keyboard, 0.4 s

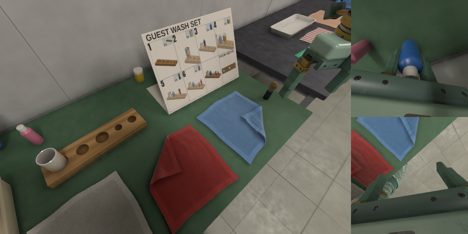R 310 251 277, 0 100 0, 99 0 15, 110. L -631 460 266, 0 100 0, -100 0 -3, 37. Base. Head 0 52. Camera 1332, 0 79 62, 100 0 0

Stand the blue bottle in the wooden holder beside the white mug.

L> d43 r72 s2 x4
